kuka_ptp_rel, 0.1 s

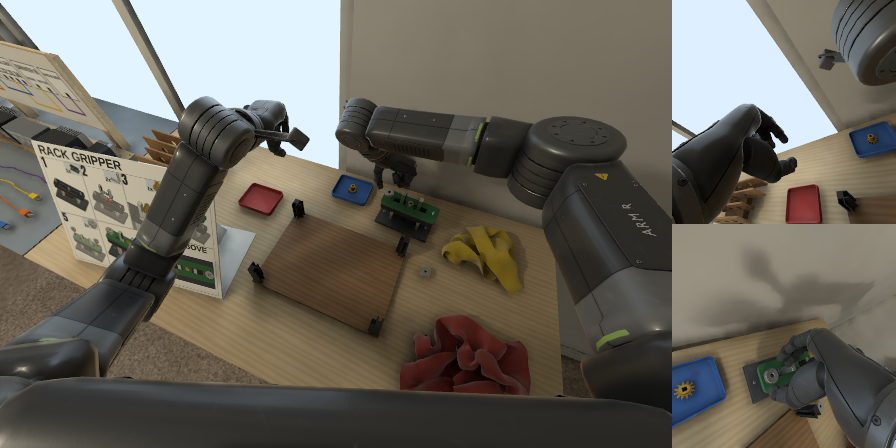R joints 84 13 -98 75 60 -106 134, 536 -119 131, 0 0 -100, 29 -96 0, 35, tips 15 21 125, 24 72 125, 6 72 126, -10 40 66, -21 39 59. L joints 40 23 -29 121 15 -88 33, 522 131 257, 35 -7 -93, -93 11 -36, 13, tips 15 -27 124, 15 -66 125, 6 -44 74, -10 -40 66, -21 -39 60. Torso joints 342. Base. Head 2 55. Camera 70 3 622, 56 2 -83, 4 -100 0

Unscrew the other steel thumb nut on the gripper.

R: PTP_REL {A1 -0.35, A2 0.00, A3 -0.13, A4 -0.05, A5 -0.23, A6 0.26, A7 0.14}
R: GRIP(35.5)
